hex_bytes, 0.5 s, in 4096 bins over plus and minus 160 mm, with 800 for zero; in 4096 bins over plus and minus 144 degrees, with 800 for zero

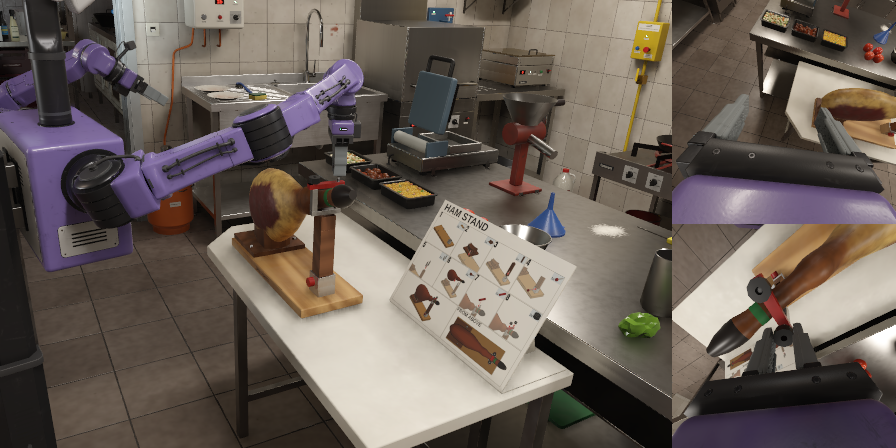R 25 414 1360, 0 100 1, -11 -1 99, 27. L -516 338 1754, 66 58 49, 60 0 -80, 94. Base. Camera 774, 2 38 93, 100 -4 0

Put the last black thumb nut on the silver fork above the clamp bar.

7FC8038538008038F7D2680080080080080080000D800800800
